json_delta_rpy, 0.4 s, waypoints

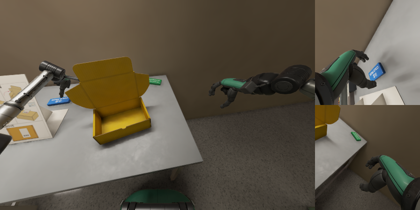R 496 -271 941, 10 10 -99, 94 32 13, 60, tips 15 10 124, 23 85 126, 6 84 125, -10 40 66, -22 39 59. L 644 558 871, -13 50 -85, -96 -27 0, 77, tips 15 -1 124, 24 -92 125, 6 -93 125, -10 -41 66, -22 -40 60. Base. Head 0 38. Camera 152 0 1270, 68 0 -73, 0 -100 0

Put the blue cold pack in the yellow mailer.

{"right": {"position": {"x": -0.2, "y": 0.0, "z": 0.0}, "thumb": {"thumb_x": 0.1, "thumb_y": -0.1, "thumb_z": 0.2}, "index": {"index_x": 0.0, "index_y": -0.2, "index_z": 0.0}, "middle": {"middle_x": 0.2, "middle_y": 0.6, "middle_z": 0.1}, "ring": {"ring_x": 0.0, "ring_y": 0.0, "ring_z": -0.2}, "little": {"little_x": 0.2, "little_y": 0.1, "little_z": 0.0}}, "left": {"position": {"x": 8.2, "y": 21.4, "z": -23.7}, "rotation": {"roll": 5.6, "pitch": -2.9, "yaw": -2.1}, "thumb": {"thumb_x": 0.0, "thumb_y": 0.3, "thumb_z": 0.0}, "index": {"index_x": 0.0, "index_y": -0.1, "index_z": 0.0}, "middle": {"middle_x": 0.0, "middle_y": -0.1, "middle_z": 0.0}, "ring": {"ring_x": 0.0, "ring_y": 0.0, "ring_z": 0.1}, "little": {"little_x": 0.4, "little_y": 0.0, "little_z": -0.8}}, "base": {"forward": 0.1, "left": 0.0, "turn_left": 0.0}}
